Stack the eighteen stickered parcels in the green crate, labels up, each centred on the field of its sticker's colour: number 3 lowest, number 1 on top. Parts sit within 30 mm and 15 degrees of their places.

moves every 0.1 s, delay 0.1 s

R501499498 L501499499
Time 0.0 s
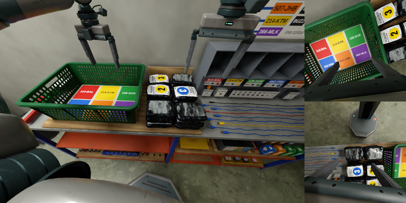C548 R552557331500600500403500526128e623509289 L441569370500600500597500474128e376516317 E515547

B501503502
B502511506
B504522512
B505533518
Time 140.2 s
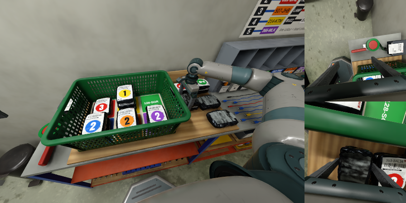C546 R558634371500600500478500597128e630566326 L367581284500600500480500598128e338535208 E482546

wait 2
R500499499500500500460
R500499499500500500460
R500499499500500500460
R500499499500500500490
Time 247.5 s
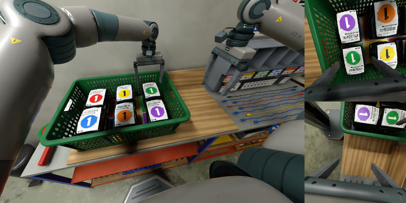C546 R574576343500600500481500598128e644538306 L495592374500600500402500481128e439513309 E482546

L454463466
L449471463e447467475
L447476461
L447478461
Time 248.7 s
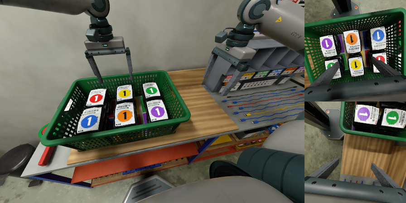C546 R574576343500600500481500598128e645538306 L459573348500600500402500481128e400493287 E482546

hold
hold
L499500498
hold
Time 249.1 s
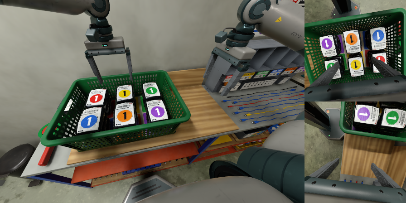C546 R574576343500600500481500598128e645538307 L459573348500600500402500481128e400493288 E482546

hold
L499500499
hold
hold
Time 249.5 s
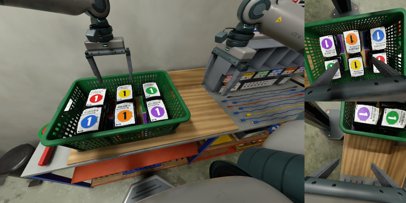C546 R574576343500600500481500598128e645538306 L459573348500600499402500481128e400494288 E482546

hold
hold
hold
hold
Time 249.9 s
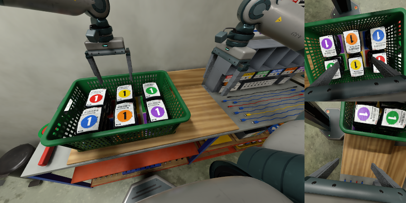C546 R574576343500600500481500598128e645538306 L459573348500600499402500481128e400494288 E482546

done
